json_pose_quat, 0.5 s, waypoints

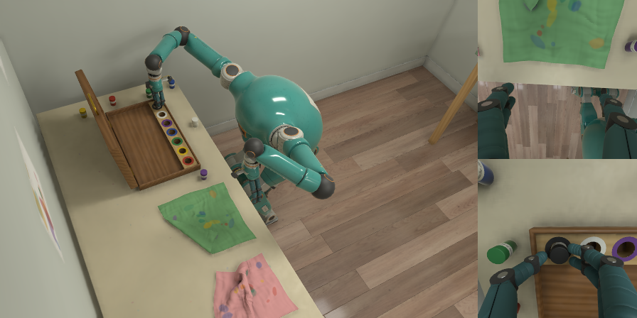R 467 -324 58, 0 0 -100, -4 100 0, 32, tips 0 -24 146, 12 24 146, -12 26 147. L 343 353 142, 0 0 -100, 0 -100 0, 126, tips 0 75 145, 12 -74 147, -12 -74 147. Base. Camera 940 1166 1554, -35 -52 -78, -88 47 8
{"right": {"position": [0.467, -0.324, 0.058], "rotation": [0.000, -0.022, 1.000, -0.002], "gripper": 0.032, "thumb": [0.000, -0.024, 0.146], "index": [0.012, 0.024, 0.146], "middle": [-0.012, 0.026, 0.147]}, "left": {"position": [0.343, 0.353, 0.142], "rotation": [0.000, -1.000, 0.000, 0.000], "gripper": 0.126, "thumb": [0.000, 0.075, 0.145], "index": [0.012, -0.074, 0.147], "middle": [-0.012, -0.074, 0.147]}, "base": [0.000, 0.000, 0.000]}

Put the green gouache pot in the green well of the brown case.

{"right": {"position": [0.470, -0.372, 0.106], "rotation": [-0.002, -0.022, 1.000, -0.005], "gripper": 0.046, "thumb": [0.000, -0.032, 0.146], "index": [0.012, 0.030, 0.146], "middle": [-0.012, 0.031, 0.147]}}
